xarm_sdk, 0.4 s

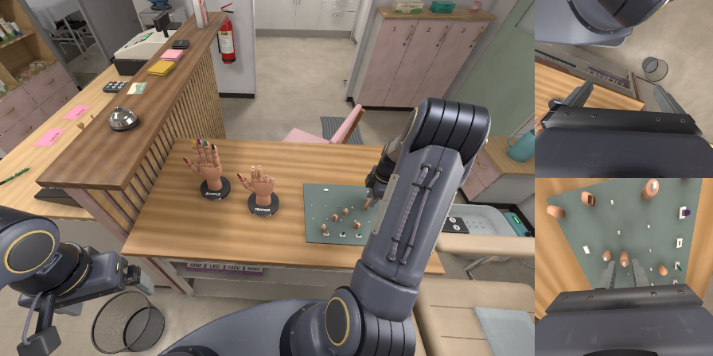R 402 -508 67, 0 0 -100, -90 44 0, 29. L 221 213 292, 0 0 -100, 0 100 0, 110. Camera 46 -22 738, 63 -18 -76, -27 -96 0
right.set_servo_cartesian([401.9, -507.7, 66.9, 179.9, 0.1, -116.1])
right.set_gripper_position(221)
left.set_servo_cartesian([220.7, 213.3, 291.8, 180.0, -0.1, -180.0])
left.set_gripper_position(850)

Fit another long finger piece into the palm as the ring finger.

right.set_servo_cartesian([401.9, -507.3, 40.4, 180.3, 0.2, -115.3])
left.set_servo_cartesian([220.7, 213.1, 291.8, 180.0, -0.1, -180.0])
